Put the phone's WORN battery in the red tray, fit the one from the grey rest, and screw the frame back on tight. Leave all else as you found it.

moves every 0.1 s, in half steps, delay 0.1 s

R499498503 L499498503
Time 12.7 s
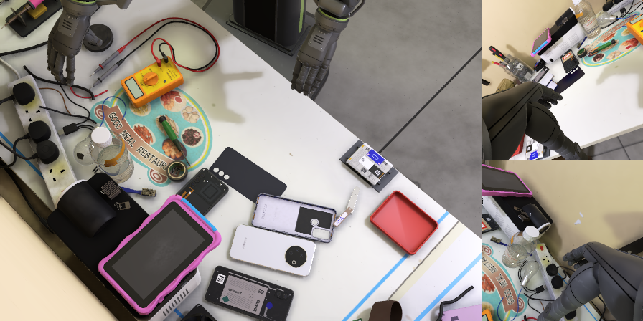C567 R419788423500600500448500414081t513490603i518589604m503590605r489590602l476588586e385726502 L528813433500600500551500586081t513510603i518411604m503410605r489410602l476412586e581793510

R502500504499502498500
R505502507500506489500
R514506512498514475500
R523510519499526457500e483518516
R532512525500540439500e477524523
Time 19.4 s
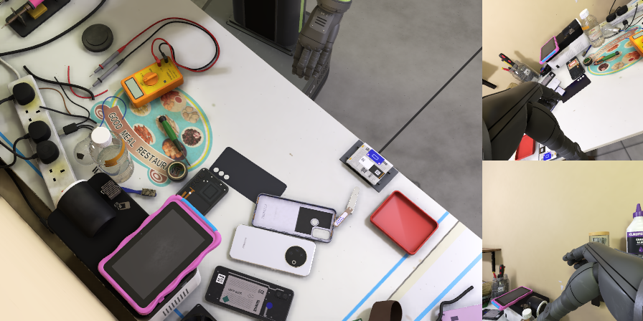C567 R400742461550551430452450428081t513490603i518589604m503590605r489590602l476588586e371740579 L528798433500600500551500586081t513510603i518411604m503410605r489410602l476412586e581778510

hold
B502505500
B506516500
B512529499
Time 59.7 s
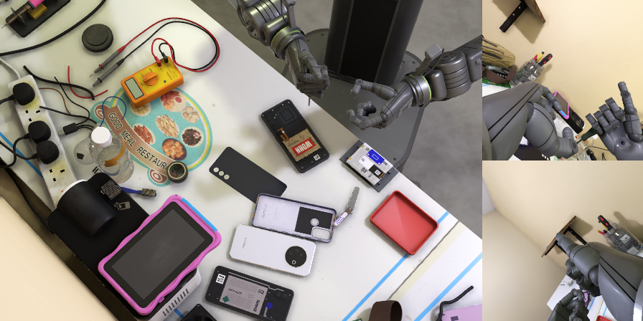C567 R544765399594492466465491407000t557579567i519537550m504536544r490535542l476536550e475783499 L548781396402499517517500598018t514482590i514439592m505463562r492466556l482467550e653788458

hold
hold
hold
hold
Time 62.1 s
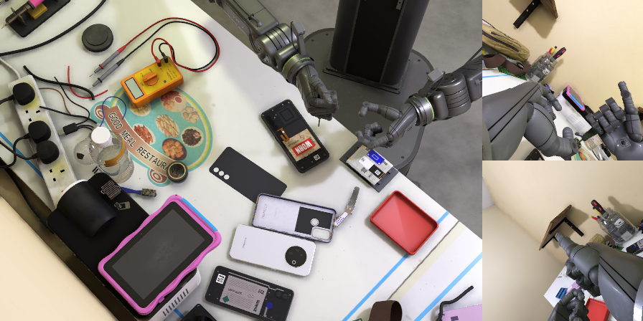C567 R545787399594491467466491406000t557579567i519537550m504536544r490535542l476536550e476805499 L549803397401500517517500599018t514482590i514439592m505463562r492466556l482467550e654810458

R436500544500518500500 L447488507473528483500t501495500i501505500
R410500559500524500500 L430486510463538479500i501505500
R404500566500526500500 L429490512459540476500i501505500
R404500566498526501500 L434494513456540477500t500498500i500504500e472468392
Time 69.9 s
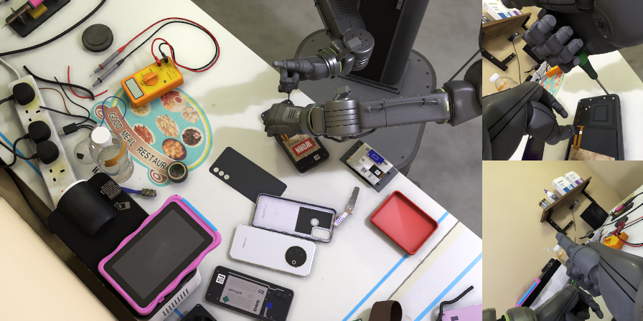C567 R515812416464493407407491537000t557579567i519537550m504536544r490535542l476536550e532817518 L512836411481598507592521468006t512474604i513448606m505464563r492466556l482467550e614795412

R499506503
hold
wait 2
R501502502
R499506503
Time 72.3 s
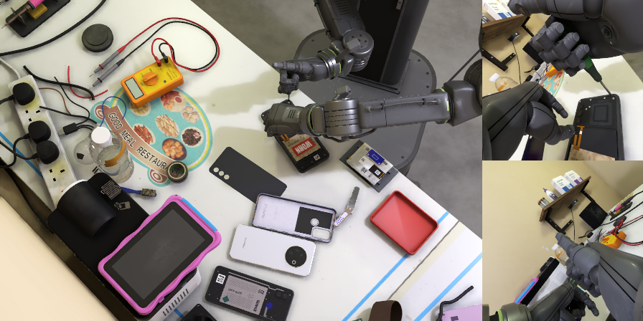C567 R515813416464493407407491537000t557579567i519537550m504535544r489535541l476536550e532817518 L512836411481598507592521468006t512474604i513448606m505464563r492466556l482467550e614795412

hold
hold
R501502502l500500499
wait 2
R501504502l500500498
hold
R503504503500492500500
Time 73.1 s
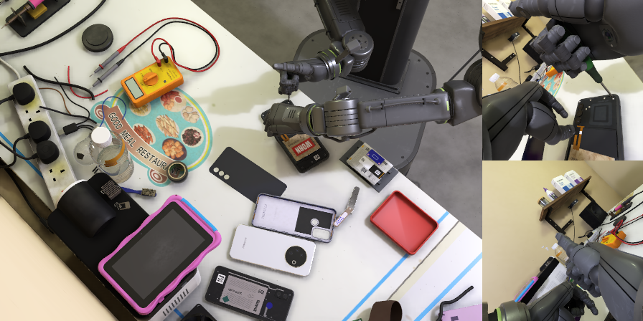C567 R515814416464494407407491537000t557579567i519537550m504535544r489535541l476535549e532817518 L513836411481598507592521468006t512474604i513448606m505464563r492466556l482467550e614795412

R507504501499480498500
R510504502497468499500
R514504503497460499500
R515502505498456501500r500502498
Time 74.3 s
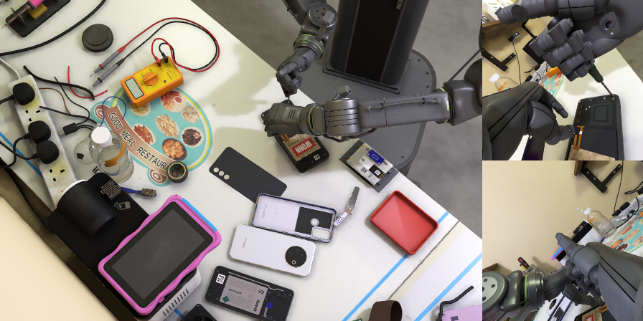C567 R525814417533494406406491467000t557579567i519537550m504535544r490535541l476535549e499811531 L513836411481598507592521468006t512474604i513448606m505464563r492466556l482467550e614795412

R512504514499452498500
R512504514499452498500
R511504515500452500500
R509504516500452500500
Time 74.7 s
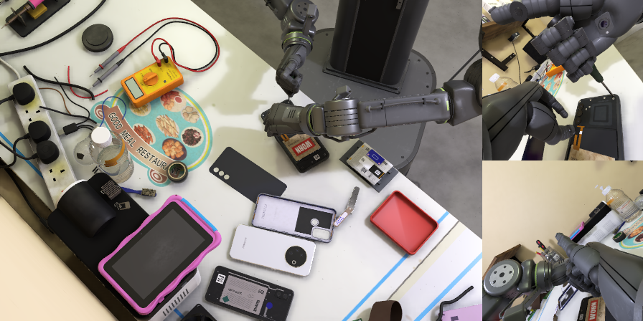C567 R528814419558494419419491442000t557579567i519537550m504535544r490535541l476535549e485805530 L512836411481598507592521468006t512474604i513448606m505464563r492466556l482467550e614795412

R510502518500450500500
R508502518499450498500
R508502518499450498500
R508504518499452498500
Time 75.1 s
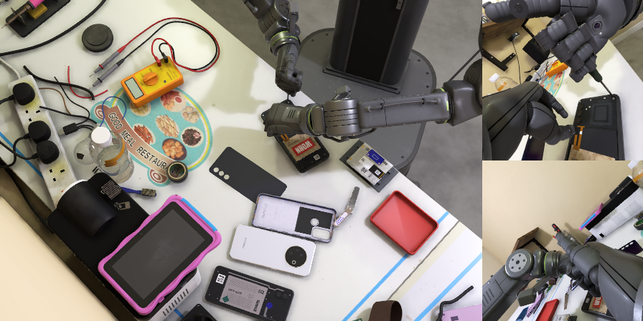C567 R530814423579493439439491422000t557579567i519537550m504535544r490535541l476535549e470797524 L512836411481598507592520468006t512474604i513448606m505464563r492466556l482467550e614795412

R505504517500452500500
R503504518500452500500
R503504518500450500500
R501504519500450500500
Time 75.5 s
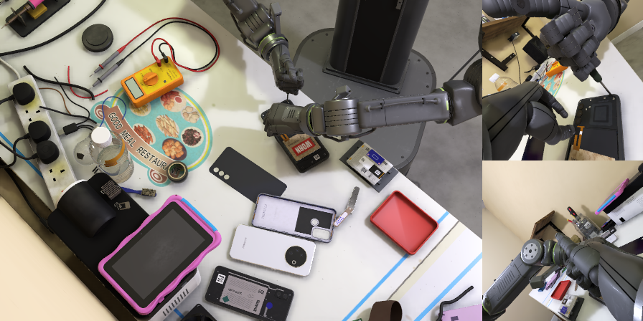C567 R531814426593494463463490408000t557579567i519537550m504535544r490535541l476535549e459788515 L512836411481598507592520468006t512474604i513448606m505464563r492466556l482467550e614795412

R500504520502450499500
R500504520502452499500
R499504518502452499500
R497504519502450499500
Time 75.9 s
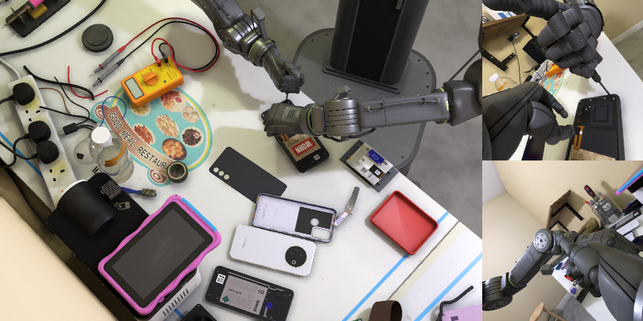C567 R531814430599494490490490401000t557579567i519537550m504535544r490535541l476535549e453781506 L512836411481598507592520468006t512474604i513448606m505464563r492466556l482467550e614795412

R495504519502450499500
R495504519502450499500
R496504517502452499500
R495504515502456499500
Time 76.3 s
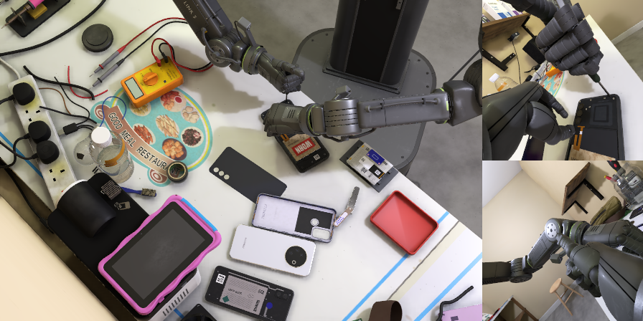C567 R530814433598494519518490402000t557579567i519537550m504535544r490535541l476535549e451777497 L512836411481598507592520468006t512474604i513448606m505464563r492466556l482467550e614795412

R495504513502464499500
R498504510502476499500
R498504505r500502498
hold
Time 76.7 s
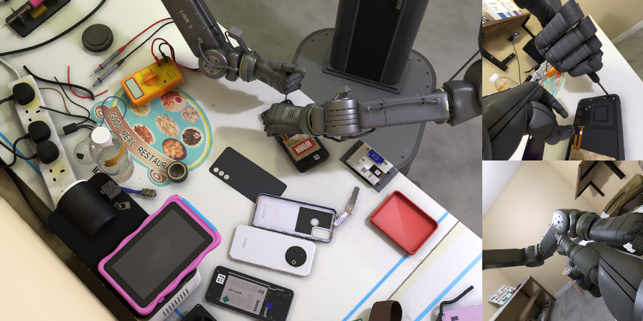C567 R530814435594495535534491406000t557579567i519537550m504535544r490535541l476535549e451776492 L512836411481598507592520468006t512474604i513448606m505464563r492466556l482467550e614795412

hold
hold
R503498501
R503494503
R503490503
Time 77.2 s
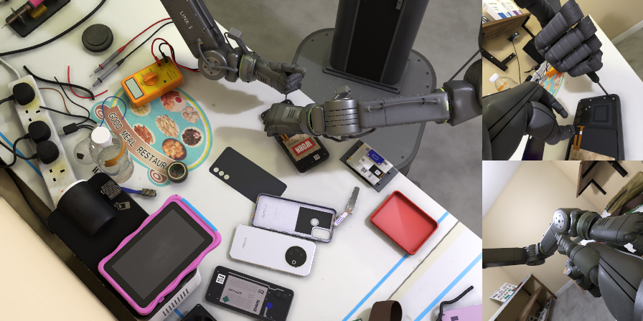C567 R529814435594495535534491407000t557579567i519537550m504535544r490535540l476535549e451776492 L512837411481598507592520468006t512474604i513448606m505464563r492466556l482467550e614795412

R503488503501500497500
R503490501
R503494501
hold
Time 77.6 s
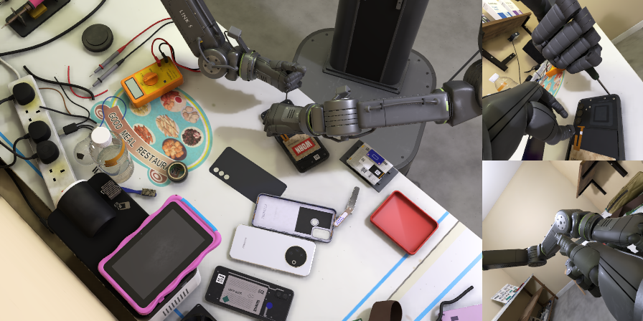C567 R530812436593493535534491407000t557579567i519537550m504535544r490535540l476535548e451775493 L512836411481598507592520468006t512474604i513448606m505464563r492466556l482467550e614795412

hold
hold
R509496485499542498500
R514494470499586498500
R512496462500614500500
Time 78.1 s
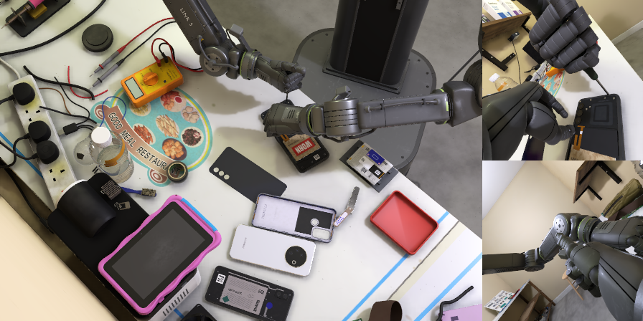C567 R531811432599492515514489402000t557579567i519537550m504535544r490535540l476535548e451777498 L512837411481598507592520468006t512474604i513448606m505464563r492466556l482467550e614795412

R508500462503622501500e559584631
R499502461504624500500l500500498
R490504461504626500500
R477506466504630500500e703636621
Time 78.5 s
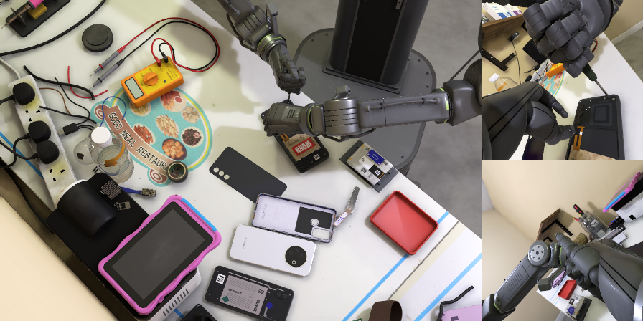C567 R531810422584491447446489416000t557579567i519537550m504535544r490535540l476534548e466794520 L512836411481598507592520468006t512474604i513448606m505464563r492466556l482467550e614795412

R468508470504632500500e730620583
R461510475506634500500e741598536
R459510480506634498500e738578487
R458508487504634498500e717556444
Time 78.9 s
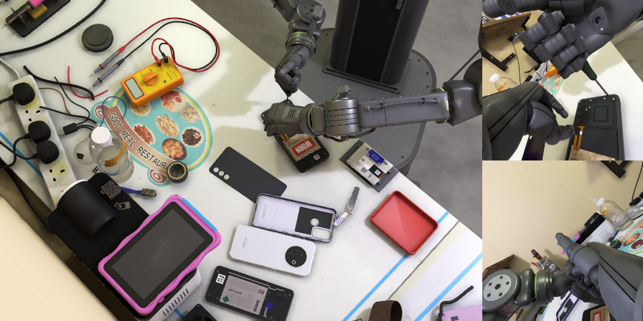C567 R522812416524492403403490477000t557579567i519537550m504535544r490535540l476534548e504812530 L512836411481598507592520468006t512474604i513448606m505464563r492466556l482467550e614795412

R459506495503628497500e703534415
R472504501501594497500e648514425
R488504503501552497500
hold
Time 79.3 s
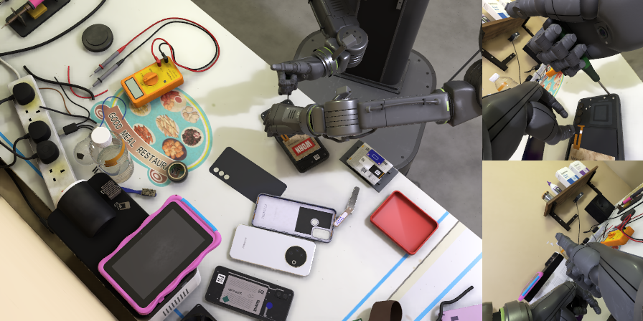C567 R515813415466493406407491535000t557579567i519537550m504535544r490535540l476534548e531817518 L513836411481598507592521468006t512474604i513448606m505464563r492466556l482467550e614795412

R499502503
R499504503
R501506502
hold
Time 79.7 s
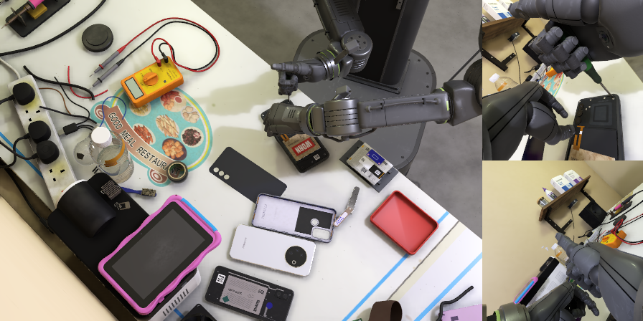C567 R515813416464493407407491537000t557579567i519537550m504535544r490535540l476534548e532817517 L512836411481598507592521468006t512474604i513448606m505464563r492466556l482467550e614795412

hold
hold
R502498504496500502500
R504494505497500503500
R504492505
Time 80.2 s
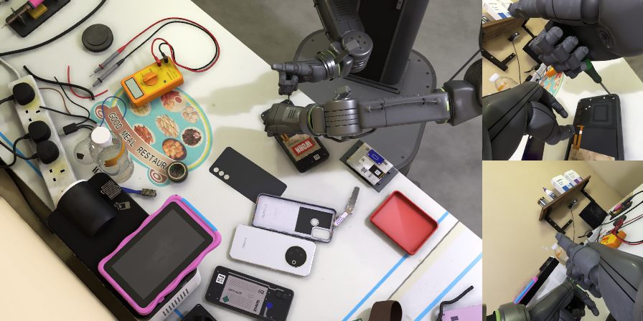C567 R515813416464493407408491537000t557579567i519537550m504535544r490535540l476534548e532817518 L512837411481598507592521468006t512474604i513448606m505464563r492466556l482467550e614795412

hold
R501494502498500501500
R498494501
R498496501
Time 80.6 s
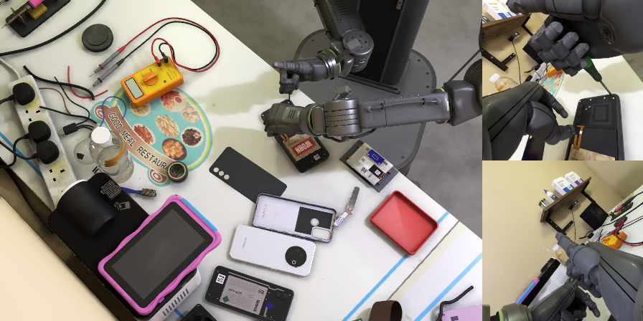C567 R515812416464492407408490537000t557579567i519537550m504535544r490535540l476534548e532817518 L512836411481598507592521468006t512474604i513448606m505464563r492466556l482467550e614795412

R499500503
R501502502
R501504502
R501506502
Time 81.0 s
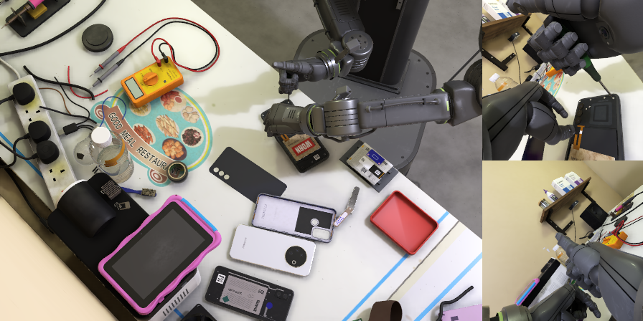C567 R515813416464492407408490537000t557579567i519537550m504535544r490535540l476534548e532817518 L512836411481598507592521468006t512474604i513448606m505464563r492466556l482467550e614795412

R501506502
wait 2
R501504502
R502506504498498501500
R506506504498490501500
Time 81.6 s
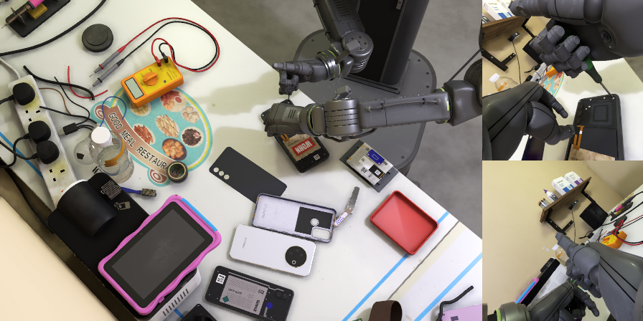C567 R515813416464492407408490537000t557579567i519537550m504535544r490535540l476534548e532817518 L513836411481598507592521468006t512474604i513448606m505464563r492466556l482467550e614795412

R508504503498480501500
R510504502498470501500i500501497
R513504501497462499500
R517504504497456499500
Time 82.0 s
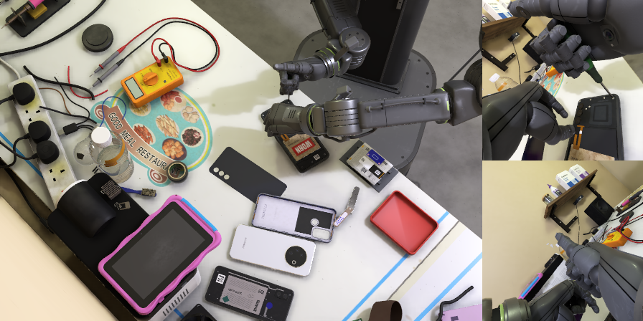C567 R517814416475492403404490526000t558579567i519537550m504535544r490535540l476534548e526816522 L513836411481598507592521468006t512474604i513448606m505464563r492466556l482467550e614795412

R518504506497452499500
R516504506498452501500
R516504506497452499500
R516504508497452499500
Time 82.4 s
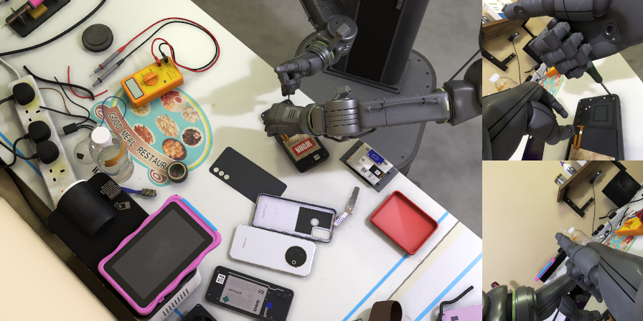C567 R520814416502492400401490499000t558578567i519537550m504535544r490535540l476534548e514815528 L512836411481598507592521468006t512474604i513448606m505464563r492466556l482467550e614795412

R517504510499450498500
R515504511500450500500
R515504511497450499500
R514504514497452499500
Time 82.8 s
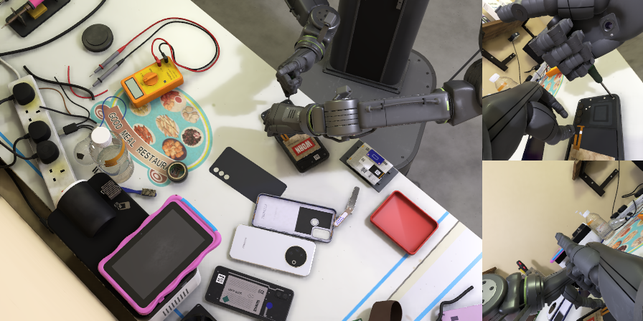C567 R524814417530492405405490471000t558578567i519537550m504535544r490535540l476534548e500811531 L512836411481598507592521468006t512474604i513448606m505464563r492466556l482467550e614795412

R512504514499452498500
R512504514499452498500
R512504514499450498500
R511504515500450500500
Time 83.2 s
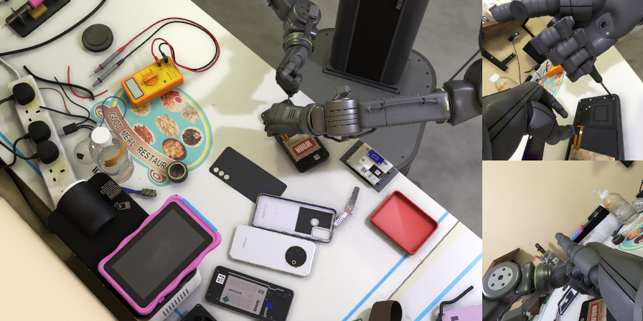C567 R527813419555492417417490446000t558578567i519537550m504535544r490535540l476534548e485805530 L512836411481598507592521468006t512474604i513448606m505464563r492466556l482467550e614795412

R510504518500450500500
R509504516499452498500
R507504517499452498500
R507504517499452498500
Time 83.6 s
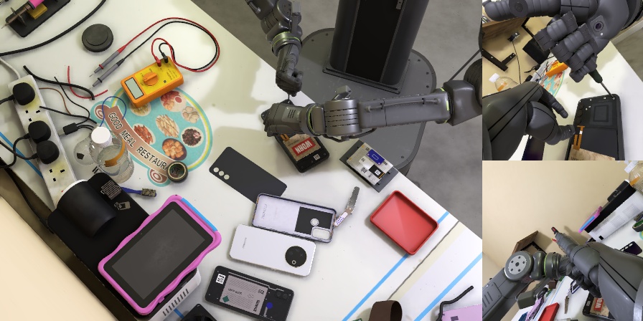C567 R530813422576491436436490424000t558578567i519537550m504535544r490535540l476534548e471797524 L512836411481598507592520468006t512474604i513448606m505464563r492466556l482467550e614795412

R506504519500450500500
R503504518500450500500
R501504519502450499500
R501506519502452499500
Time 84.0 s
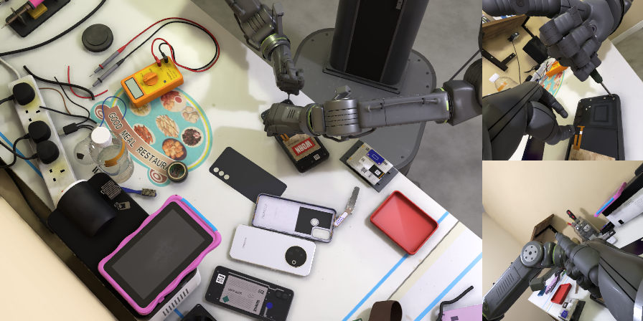C567 R531813425591492460460489409000t558578567i519537550m504535544r490535540l476534548e460789515 L512836411481598507592520468006t512474604i513448606m505464563r492466556l482467550e614795412

R500506520502452499500
R498506520500450500500
R497506519502450499500
R494506518502450499500
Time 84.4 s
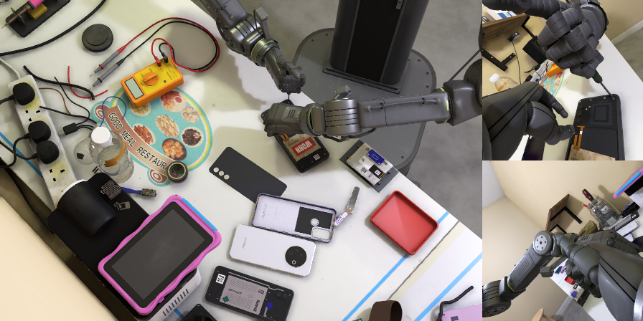C567 R532813429599492487487489402000t558578567i519537550m504535544r490535540l476534548e454782506 L512836411481598507592520468006t512474604i513448606m505464563r492466556l482467550e614795412

R494506518502452499500
R494506518502452499500
R492506516502452499500
R494506516502456499500
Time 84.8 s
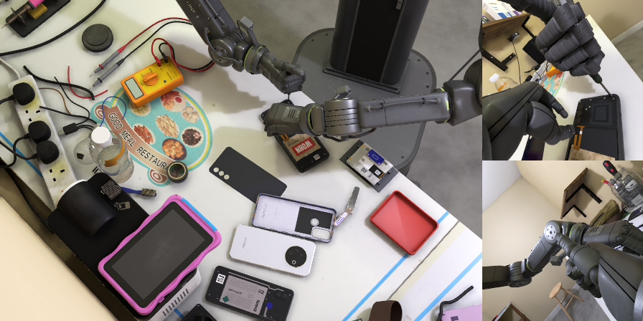C567 R531813433598492515514489402000t558578567i519537550m504535544r490535540l476534548e452778497 L512836411481598507592520468006t512474604i513448606m505464563r492466556l482467550e614795412

R493506514502462499500
R495506509502476499500
hold
hold
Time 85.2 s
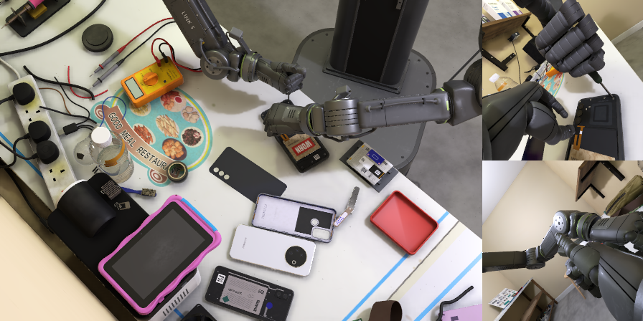C567 R530813435594492534534489406000t558578567i519537550m504535544r490535540l476534548e452777492 L512836411481598507592520468006t512474604i513448606m505464563r492466556l482467550e614795412

hold
R501500502
R501494502
R501490502
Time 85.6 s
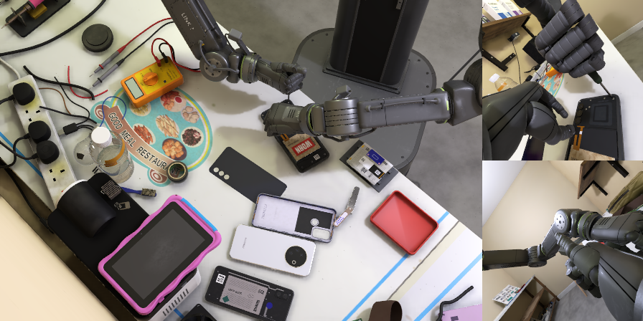C567 R530813435593492535534489407000t558578567i519537550m504535544r490535540l476534548e452777492 L512836411481598507592520468006t512474604i513448606m505464563r492466556l482467550e614795412

R501488502
hold
hold
hold
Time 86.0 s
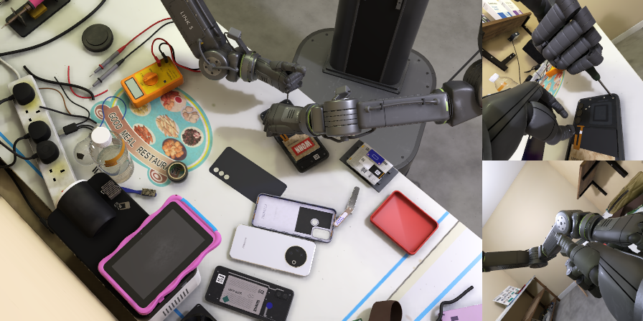C567 R530812436593491535534490407000t558578567i519537550m504535544r490535540l476534548e452776492 L512836411481598507592520468006t512474604i513448606m505464563r492466556l482467550e614795412

hold
hold
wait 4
R509496485498542501500
R514494472497586499500
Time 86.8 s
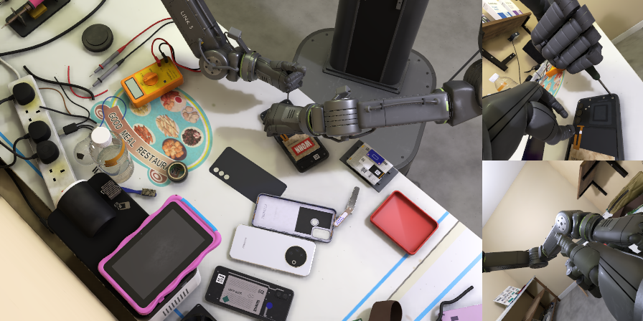C567 R530812434595491530529489405000t558578567i519537550m504535544r490535540l476534548e452776494 L512836411481598507592520468006t512474604i513448606m505464563r492466556l482467550e614795412

R512496462498618501500
R505500461503626501500e563586634
R496504460504628500500e606612640
R486506462504628500500
